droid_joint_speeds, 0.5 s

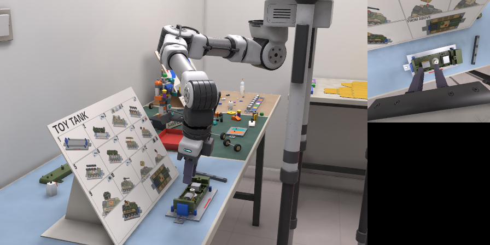R joints -45 100 -105 84 -81 90 124, 325 541 93, 17 -17 -97, 4 -98 18, 26. Torso joints 657. Base. Camera 4 1473 520, 33 -90 -28, -94 -34 1

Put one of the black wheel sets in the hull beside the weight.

[0.73, 0.21, 0.20, 0.74, 0.06, -0.04, -0.32, 0.18, 0.000, 0.000, 0.000, 0.000]
